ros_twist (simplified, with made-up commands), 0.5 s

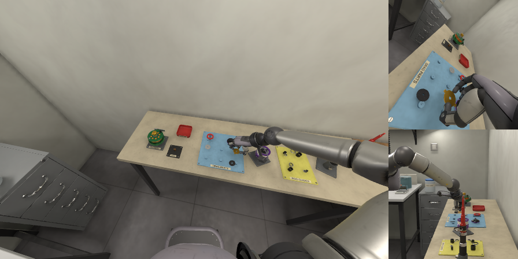R 472 -201 69, 0 0 -100, 53 85 1, 16, tips 14 19 91, 14 58 92, 6 37 53, -9 36 47. Base. Camera 129 -1 620, 66 1 -75, 2 -100 0

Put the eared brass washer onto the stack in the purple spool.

twist: {linear: {x: 0.006, y: -0.176, z: 0.037}, angular: {x: 0.00, y: -0.01, z: -0.70}}
gripper: {position: 0.000}
thumb: {thumb_x: 0.000, thumb_y: 0.000, thumb_z: 0.000}
index: {index_x: 0.000, index_y: 0.000, index_z: 0.000}
middle: {middle_x: 0.000, middle_y: 0.000, middle_z: 0.000}
ring: {ring_x: 0.000, ring_y: 0.000, ring_z: 0.000}
cmd_vel: {linear: {x: 0.000, y: 0.000}, angular: {z: 0.000}}
